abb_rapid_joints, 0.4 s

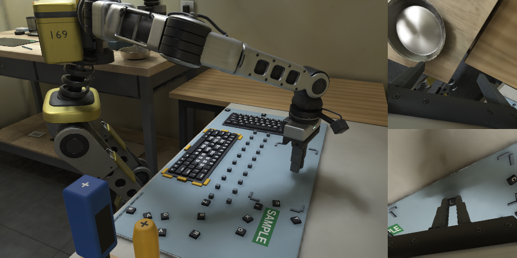R joints 83 69 -104 68 -85 70 -125, 445 -521 41, 0 -1 -100, -84 -55 0, 16. L joints 127 87 -109 135 -75 101 -70, 279 316 236, 0 0 -100, 87 -50 0, 110. Torso joints 373. Base. Camera -3 -1070 452, 29 86 -43, 95 -32 0
T_ROB_R: MoveAbsJ [83.3,68.7,-104.5,67.9,-84.7,70.0,-124.6], vmax, fine, tool0;
T_ROB_R: g_MoveTo 15.9;
T_ROB_L: MoveAbsJ [127.1,86.7,-108.8,135.3,-75.3,101.4,-70.0], vmax, fine, tool0;
T_ROB_L: g_MoveTo 110.0;
Set_torso [372.8];
Set_base [0.0,0.0,0.0];

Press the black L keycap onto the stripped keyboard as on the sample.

T_ROB_R: MoveAbsJ [83.2,85.6,-105.1,101.3,-95.1,69.0,-111.9], vmax, fine, tool0;
T_ROB_R: g_MoveTo 15.0;
Set_base [-0.1,0.0,0.0];
